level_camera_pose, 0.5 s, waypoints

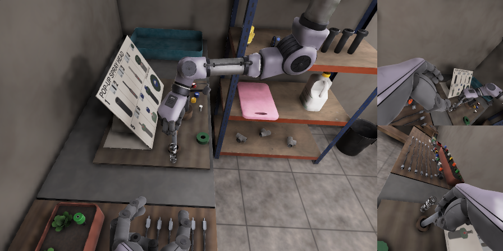R -27 586 525, 1 100 0, -53 0 -85, 11, tips 14 33 124, 21 58 126, 5 60 125, -11 40 64, -27 38 58. L -29 333 128, 19 42 89, 98 0 -21, 52, tips 15 -14 125, 23 -80 126, 5 -81 125, -11 -40 66, -27 -37 60. Base. Camera 1563, 3 73 68, 100 -4 0
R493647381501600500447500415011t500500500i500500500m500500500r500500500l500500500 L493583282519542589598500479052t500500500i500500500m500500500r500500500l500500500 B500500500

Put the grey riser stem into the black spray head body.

R494634387501600500455500411000t502509498i499493498m500496498r500500494l500500496 Lt500501500
